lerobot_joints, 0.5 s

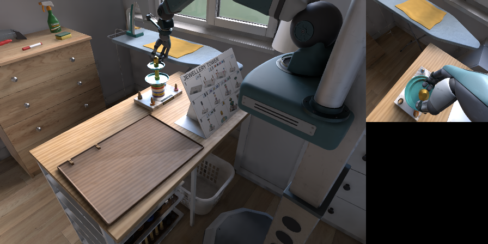R joints 7 70 51 47 83, 770 -51 1056, 16 58 -80, 12 -81 -57, 36, tips 15 21 124, 24 72 126, 6 72 125. Torso joints 876. Base. Camera -139 668 1534, 56 -56 -61, -71 -71 0
{"j1.pos": 7.0, "j2.pos": 70.4, "j3.pos": 51.2, "j4.pos": 46.9, "j5.pos": 83.0, "grip.pos": 37, "thumb_x.pos": 15.0, "thumb_y.pos": 21.1, "thumb_z.pos": 124.4, "index_x.pos": 23.7, "index_y.pos": 71.9, "index_z.pos": 125.7, "middle_x.pos": 6.4, "middle_y.pos": 72.2, "middle_z.pos": 125.2, "t1.pos": 876.3, "forward.pos": 0.0, "left.pos": 0.0, "turn_left.pos": 0.0}

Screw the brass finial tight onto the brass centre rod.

{"j1.pos": 5.9, "j2.pos": 71.9, "j3.pos": 48.5, "j4.pos": 39.9, "j5.pos": 18.5, "grip.pos": 38, "thumb_x.pos": 14.9, "thumb_y.pos": 21.2, "thumb_z.pos": 124.4, "index_x.pos": 23.7, "index_y.pos": 72.1, "index_z.pos": 125.8, "middle_x.pos": 6.5, "middle_y.pos": 72.8, "middle_z.pos": 125.2, "t1.pos": 876.3, "forward.pos": 0.1, "left.pos": 0.0, "turn_left.pos": 0.0}
